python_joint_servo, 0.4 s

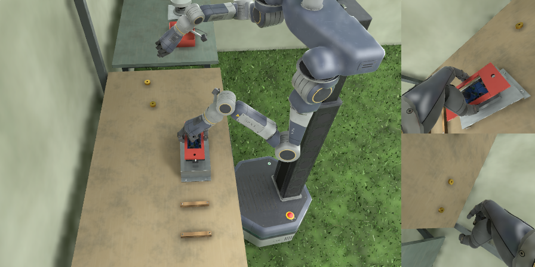R joints 82 63 -84 111 46 -64 -47, 503 -379 222, 44 -60 -66, 60 75 -29, 28, tips 15 17 124, 15 77 126, 7 44 74, -10 40 66, -21 39 60. L joints 8 9 -30 114 -5 -86 13, 441 87 122, 0 1 -100, -99 16 0, 72, tips 15 -7 125, 23 -94 127, 6 -93 125, -10 -43 56, -22 -42 51. Torso joints 684. Base. Camera 572 900 1154, -12 -62 -77, -98 20 -1
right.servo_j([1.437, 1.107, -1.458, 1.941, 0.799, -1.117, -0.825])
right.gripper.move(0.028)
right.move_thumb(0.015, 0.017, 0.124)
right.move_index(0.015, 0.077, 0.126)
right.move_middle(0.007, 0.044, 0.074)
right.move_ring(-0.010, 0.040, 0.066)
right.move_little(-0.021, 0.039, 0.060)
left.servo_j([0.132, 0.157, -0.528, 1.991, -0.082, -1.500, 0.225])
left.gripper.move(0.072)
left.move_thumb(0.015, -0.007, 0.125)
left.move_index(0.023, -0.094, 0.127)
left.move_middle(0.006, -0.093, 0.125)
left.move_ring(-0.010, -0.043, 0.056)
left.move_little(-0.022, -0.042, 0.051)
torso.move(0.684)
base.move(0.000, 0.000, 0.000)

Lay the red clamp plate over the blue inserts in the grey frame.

left.servo_j([0.140, 0.107, -0.525, 1.957, -0.100, -1.421, 0.214])
left.gripper.move(0.057)
left.move_thumb(0.015, -0.034, 0.122)
left.move_index(0.023, -0.087, 0.128)
left.move_middle(0.006, -0.073, 0.122)
left.move_ring(-0.010, -0.043, 0.055)
left.move_little(-0.021, -0.042, 0.052)
